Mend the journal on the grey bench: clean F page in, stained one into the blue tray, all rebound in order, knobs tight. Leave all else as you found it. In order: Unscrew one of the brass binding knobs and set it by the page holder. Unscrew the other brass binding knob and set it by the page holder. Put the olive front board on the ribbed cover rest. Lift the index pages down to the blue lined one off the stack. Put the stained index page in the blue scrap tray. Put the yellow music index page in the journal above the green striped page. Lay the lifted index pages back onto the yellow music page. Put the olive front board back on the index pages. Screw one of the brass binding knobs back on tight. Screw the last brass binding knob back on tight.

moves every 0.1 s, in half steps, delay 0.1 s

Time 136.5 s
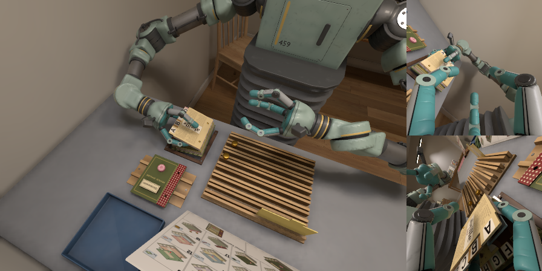C554 R490626343588527461476596512065t500459647i535521647m465520646e451597435 L531592338409502541498400501065t500540647i535480647m465480647e653605307

R501496502500502500500i500500499m501496500
R499496503500504500500
R499496503500506500500i500499499
R498494501
R498494501502504499500i500499500
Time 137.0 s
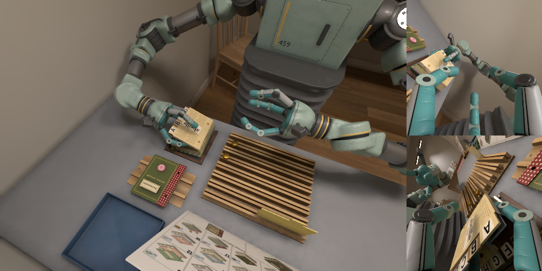C554 R490626344587527459476596513065t500459647i535521646m465521647e451597436 L531592338409502541498400501065t500540647i535480647m465480647e653605307

R496496502502504499500
hold
R499496503500504500500
hold
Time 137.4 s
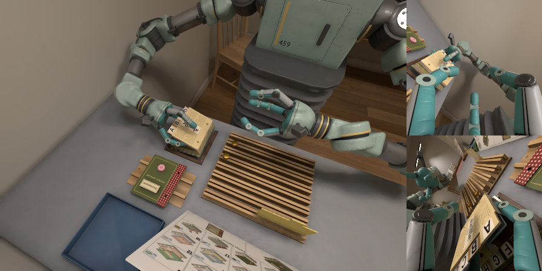C554 R489626343586527457477596514065t500459647i535521646m465521647e451597437 L531592338409502541498400501065t500540647i535480647m465480647e653605307

hold
hold
R504498500m501495499
R507500501
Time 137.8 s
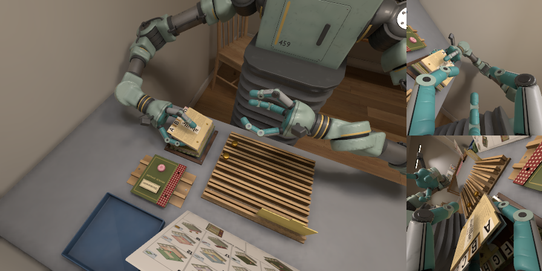C554 R489626344586527456477596514065t500459647i535520646m465521647e451597438 L531592338409502541498400501065t500540647i535480647m465480647e653605307

R509502500m500495499
R511504499501500502500
R510504497
R510504497
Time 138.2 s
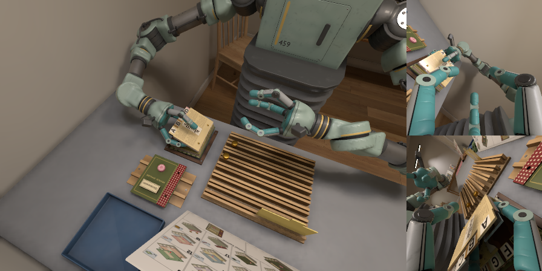C554 R490627343586527456477596514065t500459647i535520646m465520646e451598438 L531592338409502541498400501065t500540647i535480647m465480647e653605307

R508502498
R506502499501500502500
R507502501
hold
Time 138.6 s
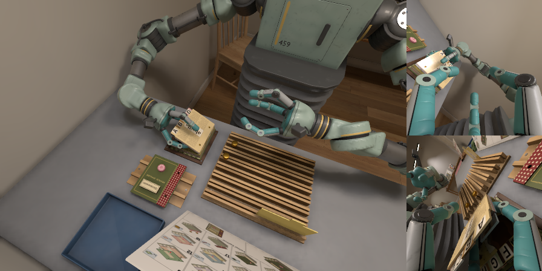C554 R491629343585528456476596514065t500459647i535520646m465520646e451598437 L531592338409502541498400501065t500540647i535480647m465480647e653605307

R504500500
R504500500
R503502501m501496500
R503502501501500502500
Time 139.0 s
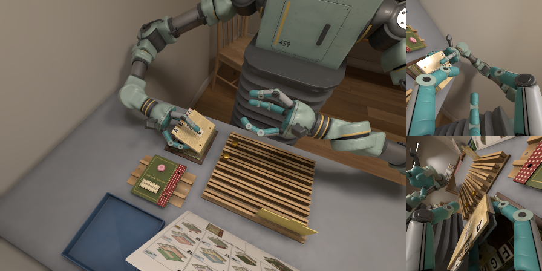C554 R491629342585528456476596514065t500459647i535520646m464519646e451599437 L531592338409502541498400501065t500540647i535480647m465480647e653605307

R503504501
R503504501502500504500
R503504501
R501504502m501499500
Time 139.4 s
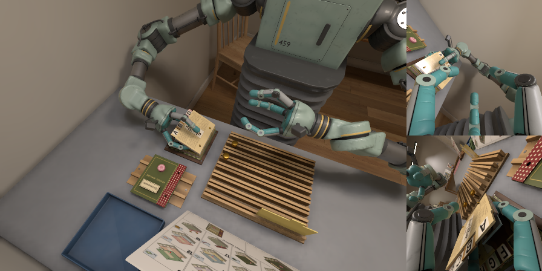C554 R491631343585530457474596515064t500459647i535520646m465518646e451599437 L531592338409502541498400501065t500540647i535480647m465480647e653605307

Rm501500500
hold
hold
Rm500501500 L482518509494500485500t500502500i501499500m499499500
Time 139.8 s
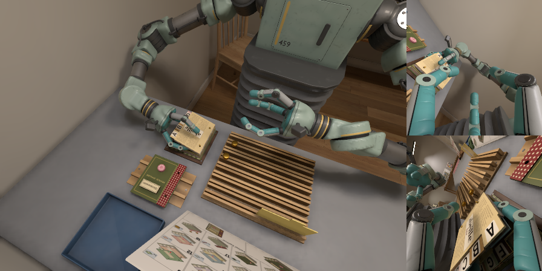C554 R491631343585530457474595515064t500459647i535520646m466519647e451599437 L531592338409502541498400501065t500540647i535480647m465480647e653605307

L463538515487500471500t500510500i509495500m491495500
R503496501 L445554520481500460500t500510500
L441558518480500458500
L441558518481500456500
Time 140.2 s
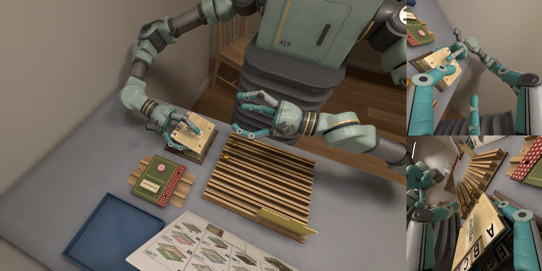C554 R491631343585530457474595515065t500459647i535520646m465520647e451599437 L524599341411520541482402508081t500549647i542476647m458476647e646599302

Rm500499500 L444556519479498457500
L444558519479498457500
L447560519480498458500
L452566517480500458500
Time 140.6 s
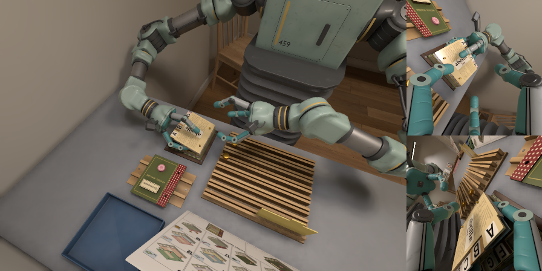C554 R491631343585530457474595515065t500459647i535520646m465521647e451599437 L514611344420547536457412519084t500550646i544475647m456475647e629594298

Rm499499500 L461574516482500462500
L473582512486500469500
L483586511489500476500
L492570506
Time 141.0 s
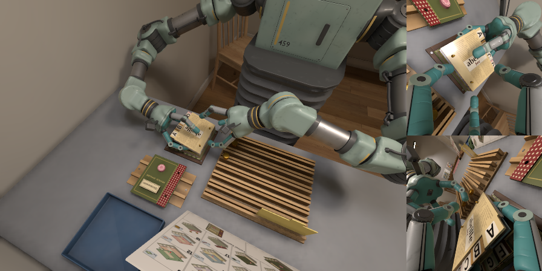C554 R491631343585530457474595515065t500459647i535520646m465521647e451599437 L507623346431566531440425527085t500550646i544475647m456475647e612590298

L496548505496500493500
Rm500498500 L497528504
L496516505
L494508506
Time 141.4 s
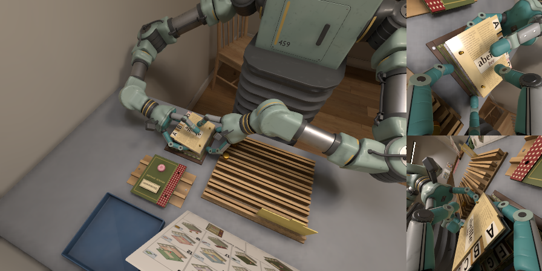C554 R491631343585530457474595515065t500459647i535520646m465521647e451599437 L506634347436571529435430529085t500550646i544475647m456475647e608593301

L494502506
L494498506
L494498506
L494496506
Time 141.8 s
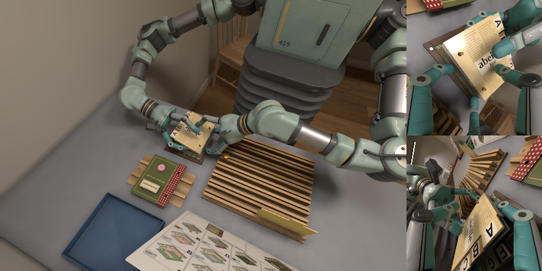C554 R491631343585530457474595515065t500459647i535520646m465520647e451599437 L505635347436571529435430529085t500550646i544474647m456475647e607594301

L494498506
Li500501500
hold
L503498501i500503500
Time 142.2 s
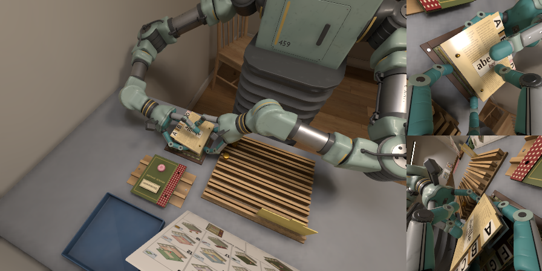C554 R491631343585530457474595515065t500459647i535520646m465520647e451599437 L504635348436571529435430529086t500550647i544473647m456474647e605594302

L508496498
L513494495
L518492495i499503500
L516492496
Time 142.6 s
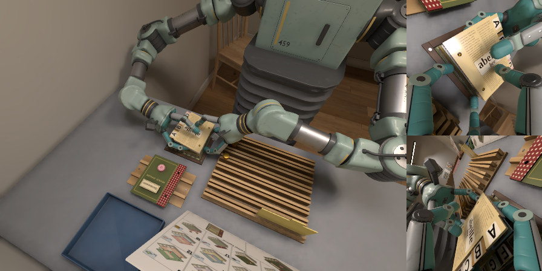C554 R491631343585530457474595515065t500459647i535520646m465520647e451599437 L504635347436571529435430529085t500550647i544475647m456475647e606594301

Li499500500
Li500499500
hold
hold
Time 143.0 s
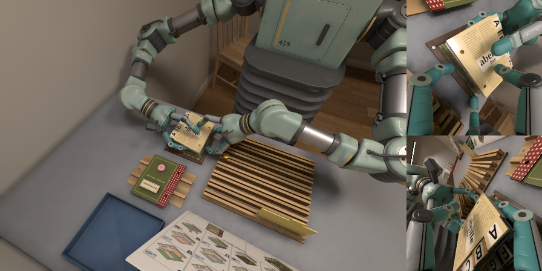C554 R491631343585530457474595515065t500459647i535520646m465520647e451599437 L506635347436571529435429529084t500550647i543476647m456475647e608594301

hold
hold
L504496500
hold
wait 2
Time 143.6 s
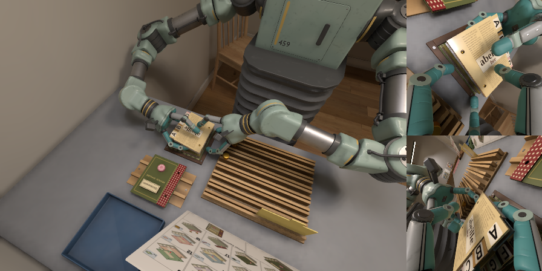C554 R491631343585530457474595515065t500459647i535520646m465520647e451599437 L506635347436571529435430529085t500550647i543475647m456475647e608594301

R506498499500498500500 L504484500
R510498497 L506470499t500496500i496502500m504502500
R514498497499496498500 L508456498t500495500m509505500
R514498497499494498500 L510450497501500502500t500495500i496502500m504502500
R514498497499494498500m501498499 L512448498503500505500t500495500i496502500m504502500
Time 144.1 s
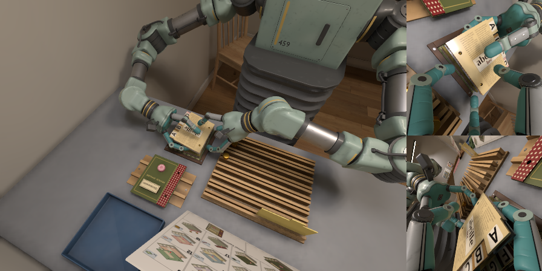C554 R492632342586530458474595514065t500459647i535520646m465520647e451599436 L506631346436571529435429529079t500547647i541476647m459476647e608591300

R512498498499496498500 L513450495506500511500t500495500i496502500m503502500
R512498498499498498500 L518452495507500517500i495502500
R511498499499498498500m500499500 L521454493509500520500t500497499i495503499m505503499
L524454494511500524500t500499500i498501500m501501500
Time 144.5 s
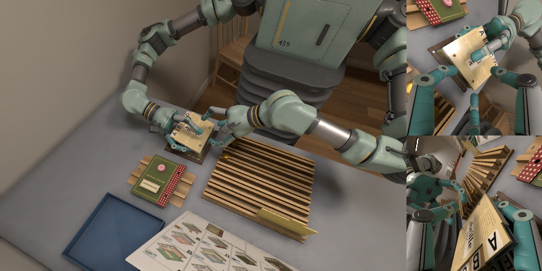C554 R493632342587528460475596513064t500459647i535520646m465520646e452600434 L508623345433568530438427528070t500542647i538478647m463479647e612589298

R504496500 L527456490511500524500e554512496
R501496502i500500501 L529456491511500524500e556514499
R499496503 L530458493511500524500
R499496503499500498500 L533460494511500524500
